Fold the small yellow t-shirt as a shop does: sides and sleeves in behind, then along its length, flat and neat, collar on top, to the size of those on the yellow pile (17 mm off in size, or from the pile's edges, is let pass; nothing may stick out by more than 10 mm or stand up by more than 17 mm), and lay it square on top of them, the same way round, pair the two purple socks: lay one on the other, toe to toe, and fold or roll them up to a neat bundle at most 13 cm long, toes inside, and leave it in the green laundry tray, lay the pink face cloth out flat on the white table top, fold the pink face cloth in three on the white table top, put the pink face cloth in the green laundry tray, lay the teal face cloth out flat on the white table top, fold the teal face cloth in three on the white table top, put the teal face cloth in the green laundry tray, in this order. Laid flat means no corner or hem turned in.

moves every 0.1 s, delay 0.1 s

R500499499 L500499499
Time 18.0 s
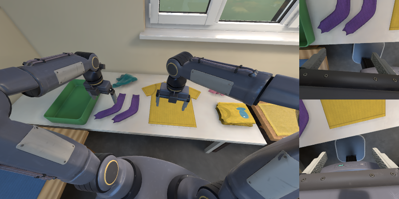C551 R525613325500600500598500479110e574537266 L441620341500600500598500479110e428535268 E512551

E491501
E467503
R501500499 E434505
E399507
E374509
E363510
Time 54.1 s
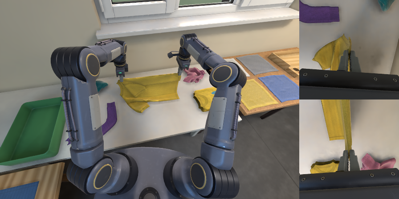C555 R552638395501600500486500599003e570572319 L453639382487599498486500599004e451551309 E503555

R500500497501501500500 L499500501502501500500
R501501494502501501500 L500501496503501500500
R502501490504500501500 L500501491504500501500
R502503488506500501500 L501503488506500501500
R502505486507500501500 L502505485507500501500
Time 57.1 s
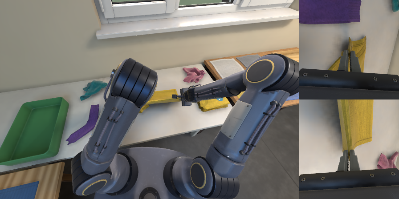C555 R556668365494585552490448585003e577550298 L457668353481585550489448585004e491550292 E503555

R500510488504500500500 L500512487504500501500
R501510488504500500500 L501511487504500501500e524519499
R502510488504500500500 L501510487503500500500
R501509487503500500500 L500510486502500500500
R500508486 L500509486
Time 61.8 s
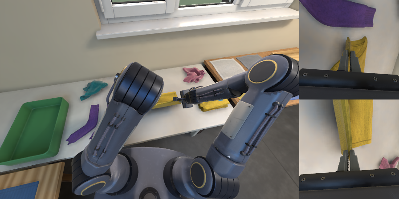C555 R555668362491587548483451585003e576550297 L457669342478586545483451585004e493549287 E503555

R497489509498500499500e422494504 L497492507497500499500
R499490508497500499500e429500503 L498492507497500499500
R499488509497500498500e442504501 L498491507496499499500
R499488510495500498500 L498489509495499499500
R498486511493500498500 L497488511494499498500
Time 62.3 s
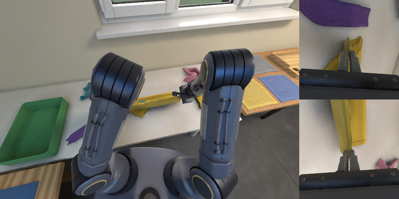C555 R554664366491589544482455588003e543547299 L457664346479589540482456588004e483543288 E503555

R498486511493500498500 L496487512493500498500
R498486512493499498500 L497486512493500498500
R498486512493499498500 L498486511493500499500
R497486512493500498500 L498487510493499499500
R497486512494500498500 L498486510493499498500
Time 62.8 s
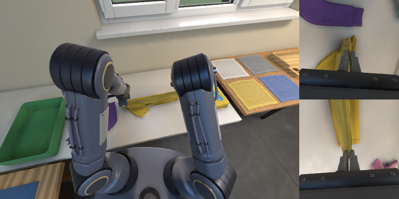C555 R553657373494595532480468592003e527552300 L455658352481594529480468592004e468539290 E503555

R497486512493499499500 L498486509493499498500
R498486511493499499500 L498486507493499498500
R498487512493499498500 L499486506494499498500e485501504
R498487512494498498500 L499485505494498499500
R497486512494498499500 L499486505494498499500
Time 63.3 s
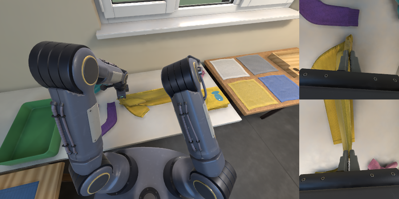C555 R551650379497598520478480595003e522558304 L454651357484597517477480595004e458538292 E503555

R498485512494497499500 L500485505493497499500
R498487512494497499500 L500485504493497499500
R497487513494497499500 L499484503494497499500
R497487512494498499500 L499485502494498499500
R498488511494498499500 L500486502494498499500
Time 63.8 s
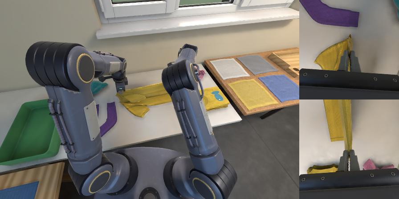C555 R550643386498600509473491596003e524564310 L454643360485599504473492596004e456539293 E503555

R498490509495498499500 L501488501495498499500
R499492506496498500500 L501491500497498499500
R499494503498499500500 L500494499498499499500
L500497499
hold
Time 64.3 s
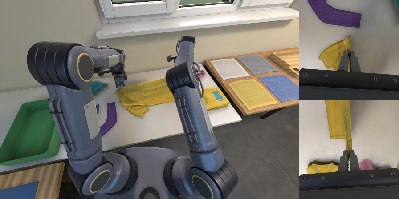C555 R549638391499600500470499595003e528569315 L454638361488599496470500595004e455540295 E503555

hold
hold
hold
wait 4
R501500497501500500500 L500501497501500501500
R502502494503500501500 L499502495503500501500
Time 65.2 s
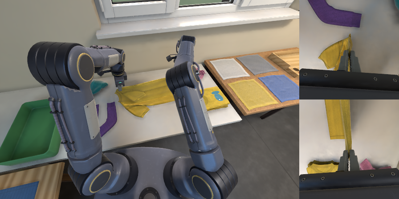C555 R549638391499600501470499595003e528569315 L454638361488599496470500595004e455540295 E503555

R502503491505500502500 L500504492505500501500
R502504489506500502500 L501506489507500502500
R503506487507500501500 L502508487508500502500
R503508486507500501500 L503509487508501502500
R503510486507500502500 L503510488507501502500
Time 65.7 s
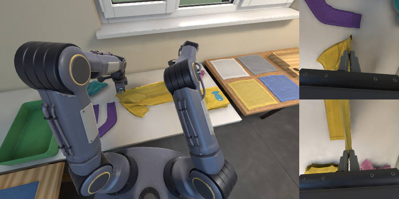C555 R550641386497599511471489595003e525563310 L454642356485599507470489595004e455537290 E503555

R503511487507500502500 L502511489507500502500
R503511487507500502500 L502511489507500502500
R503511487506500502500 L503511488506500502500
R503512488506501502500 L503511488506501502500
R503513489507501502500 L502512490506501503500
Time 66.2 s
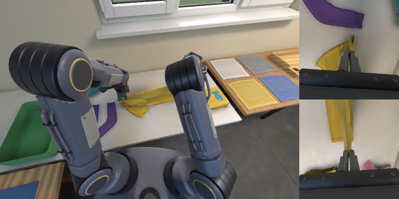C555 R551647380493597522471477593003e525556303 L456648351481596519471477593004e459535285 E503555

R503513488507500502500 L503512489507500502500
R504512488506500502500 L503511489506500502500
R504512488506500501500 L503512488506500502500
R503512489505500501500 L502512489505500502500
R503512489504500501500 L502512489505500501500
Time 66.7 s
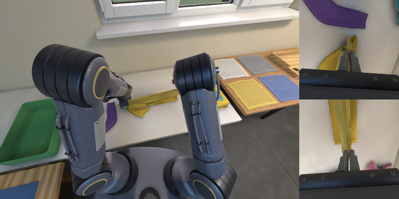C555 R553654374490594533473466590003e529551300 L457654346478593529473465590004e468536283 E503555

R503512488504500502500 L503512489504500501500
R503512488505500501500e523492499 L503513488504500502500
R503512488505500501500e526493499 L503513488504500502500
R502512489505500502500 L503513488505500501500
R502512489505500502500 L502512488505500501500
